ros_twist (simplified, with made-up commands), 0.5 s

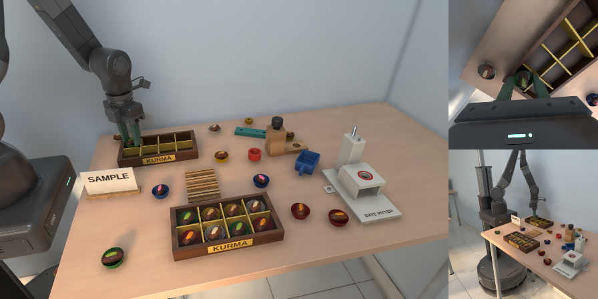R 327 185 845, 0 -1 -100, 73 -68 1, 41. Base. Camera 475 -540 1286, 15 80 -58, 98 -20 -2

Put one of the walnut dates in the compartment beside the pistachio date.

twist: {linear: {x: 0.014, y: -0.004, z: 0.031}, angular: {x: 0.01, y: 0.01, z: -0.03}}
gripper: {position: 0.053}
cmd_vel: {linear: {x: 0.000, y: 0.000}, angular: {z: 0.000}}
